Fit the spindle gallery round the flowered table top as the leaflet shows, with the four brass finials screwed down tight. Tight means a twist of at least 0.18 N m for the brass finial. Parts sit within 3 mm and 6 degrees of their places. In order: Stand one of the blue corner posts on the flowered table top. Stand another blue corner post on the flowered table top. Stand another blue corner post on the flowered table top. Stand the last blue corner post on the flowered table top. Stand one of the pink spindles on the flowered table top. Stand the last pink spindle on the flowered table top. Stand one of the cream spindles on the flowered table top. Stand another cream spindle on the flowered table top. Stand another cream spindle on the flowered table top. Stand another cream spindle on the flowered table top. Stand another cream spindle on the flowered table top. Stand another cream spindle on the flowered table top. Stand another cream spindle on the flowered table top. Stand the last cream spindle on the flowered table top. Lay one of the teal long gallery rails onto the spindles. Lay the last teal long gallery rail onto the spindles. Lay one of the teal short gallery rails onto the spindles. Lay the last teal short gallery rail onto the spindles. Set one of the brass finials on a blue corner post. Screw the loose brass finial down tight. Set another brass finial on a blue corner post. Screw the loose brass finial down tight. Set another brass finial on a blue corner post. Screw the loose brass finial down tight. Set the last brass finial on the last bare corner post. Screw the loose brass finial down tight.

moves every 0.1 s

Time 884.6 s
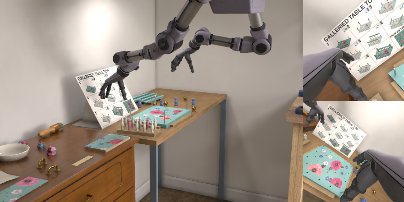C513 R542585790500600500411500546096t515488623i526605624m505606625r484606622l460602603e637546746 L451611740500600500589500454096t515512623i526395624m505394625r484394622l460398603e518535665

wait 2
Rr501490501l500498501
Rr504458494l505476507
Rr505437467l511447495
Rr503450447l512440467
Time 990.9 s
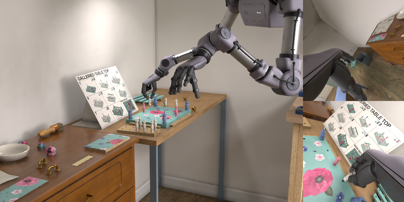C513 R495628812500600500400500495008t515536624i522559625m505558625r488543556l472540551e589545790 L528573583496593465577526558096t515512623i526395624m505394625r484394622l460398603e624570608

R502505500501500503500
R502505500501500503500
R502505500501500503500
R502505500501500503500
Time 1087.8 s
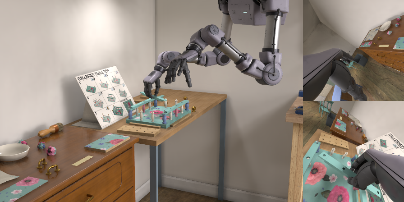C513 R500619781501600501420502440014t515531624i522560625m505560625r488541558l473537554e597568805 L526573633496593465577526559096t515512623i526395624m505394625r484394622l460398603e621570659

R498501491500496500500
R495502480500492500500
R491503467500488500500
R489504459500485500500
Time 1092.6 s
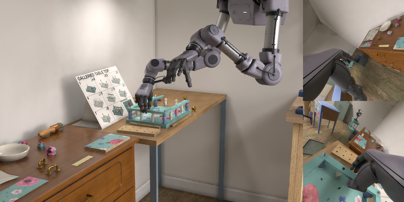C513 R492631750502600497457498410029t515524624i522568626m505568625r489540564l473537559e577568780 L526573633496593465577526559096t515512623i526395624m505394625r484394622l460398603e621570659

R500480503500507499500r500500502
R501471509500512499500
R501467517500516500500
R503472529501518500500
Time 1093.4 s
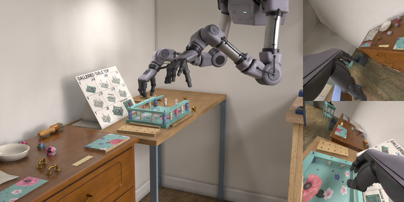C513 R493615772502600497424499435029t515525624i522568626m505568625r489540566l473538559e590569797 L526573633496594465577526559096t515512623i526395624m505394625r484394622l460398603e621570659

R504505554501517500500
R504505555500517500500
R504505556500517500500
R504506555501516500500
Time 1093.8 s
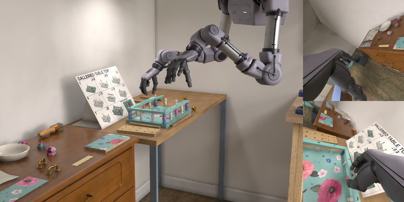C513 R495617797502600497409500458029t515525624i522568626m505568625r489540566l473538559e596564816 L526573633496594465577526559096t515512623i526395624m505394625r484394622l460398603e621570659

R504506554501516500500
R504506555501517500500
R504505556501518500500
R504505554501517500500
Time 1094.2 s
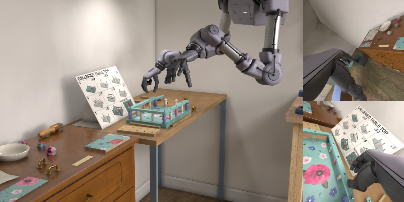C513 R497620819501600497402501481028t515525624i522568626m505568625r489540566l473538559e599556831 L526573633496594465577526559096t515512623i526395624m505394625r484394622l460398603e621570659

R504505555501517500500
R504505555501516500500
R504505555501517500500
R504506554501517500500
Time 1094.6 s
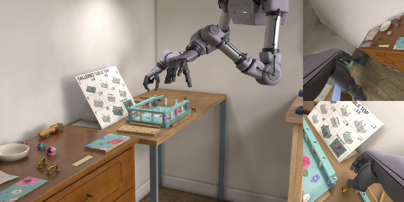C513 R499622842501600498400501505028t515525624i522568626m505568625r489540566l473538559e600548840 L526573633496593465577526559096t515512623i526395624m505394625r484394622l460398603e621570659

R504506554501517500500
R504506554501516500500
R504508555501516499500
R504513551501517499500
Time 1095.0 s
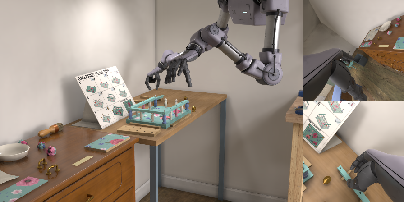C513 R500624861501600498403502524028t515525624i522568626m505568625r489540566l473538559e598543845 L526573633496593465577526559096t515512623i526395624m505394625r484394622l460398603e622570659

R503519547501518500500
R503525534501517500500
R501527520501515500500
R501524509501512500500
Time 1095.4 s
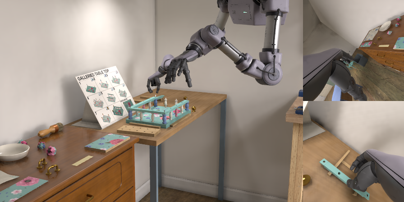C513 R502634877501600498413502549028t515525624i522568626m505568625r489540566l473538559e591548839 L526573633496593465577526559096t515512623i526395624m505394625r484394622l460398603e621570659

R500518503501508500500
R500510500
hold
R500500500501500500500
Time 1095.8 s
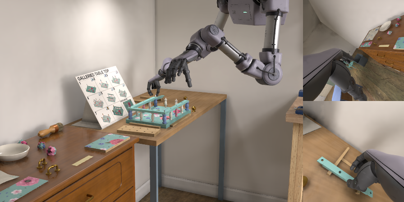C513 R502638877501600498415502553028t515525624i522568626m505568625r489540566l473538559e588551835 L526573633496593465577526559096t515512623i526395624m505394625r484394622l460398603e621570659

R500500500
hold
hold
hold
R500505499
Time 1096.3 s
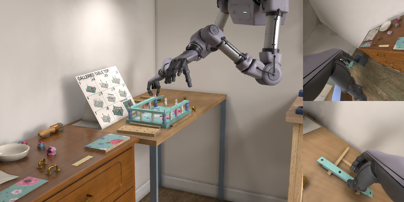C513 R502638877501600499415502553028t515525624i522568626m505568625r489540566l473538559e588551835 L526573633496593465577526559096t515512623i526395624m505394625r484394622l460398603e621570659

R500510499
R500514498
R500515499
R500513500
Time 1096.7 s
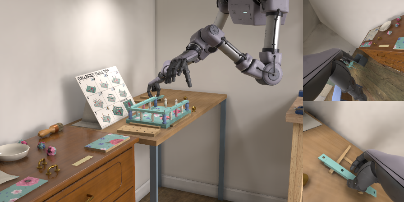C513 R502643877501600499415502553028t515525624i522568626m505568625r489540566l473538559e584553831 L526573633496593465577526559096t515512623i526395624m505394625r484394622l460398603e621570659

R500509500
R500504500
hold
hold
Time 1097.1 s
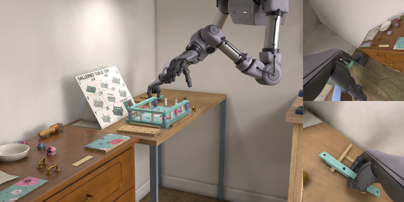C513 R502645877501600499415502553028t515525624i522568626m505568625r489540566l473538559e582554829 L526573633496593465577526559096t515512623i526395624m505394625r484394622l460398603e621570659

hold
Rt500503500i500495500m500497500
R500500501500499500500t500505500i499494500m500495500
Ri499494500m500495500
R500500501500500500500t500504500i499494500m500495500
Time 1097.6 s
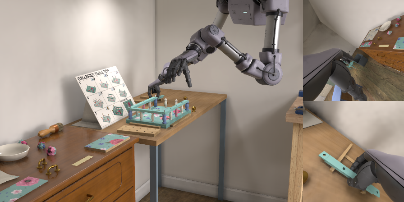C513 R502645877501600499415502552019t515529624i522563626m505563625r489540566l473538559e582554829 L526573633496593465577526559096t515512623i526395624m505394625r484394622l460398603e621570659

Rt500504500i499493499m500495500
Rt500499500i500499499m500495500
Rt501507498i500495498m500498498
R500501499t502520494i499490497m500494496r500500498l500500498
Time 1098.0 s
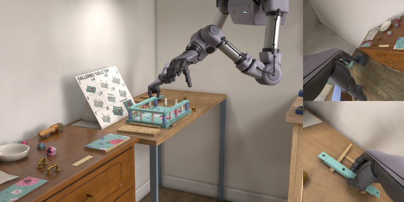C513 R502645877501600499415502553018t515528625i522560625m505560626r489540566l473538559e582554829 L526573633496593465577526559096t515512623i526395624m505394625r484394622l460398603e621570659

Rt503530488i499485495m500489494r500500497
Rt504532487i499483494m500487494l500500497
Rr500500497
Rm500486494r500500497l500500498
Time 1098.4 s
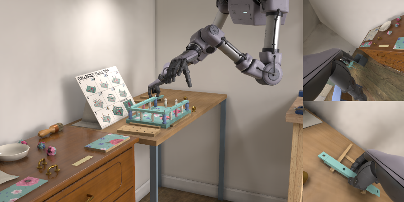C513 R502645877501600499415502553014t514531624i522560626m505560625r489540563l473538556e581554829 L526573633496593465577526559096t515512623i526395624m505394625r484394622l460398603e621570659

Rl500500498
Rr500500497l500500498
hold
Rr500501497l500501498
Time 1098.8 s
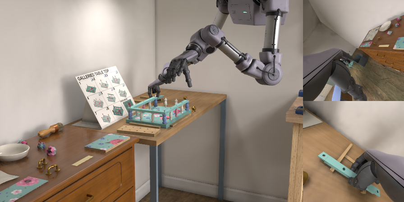C513 R502645877501600499415502553014t514531624i522560626m505560625r489540559l473538554e582554829 L526573633496593465577526559096t515512623i526395624m505394625r484394622l460398603e621570659

Rt506530487l500498500
hold
hold
Rt505530488i499482493
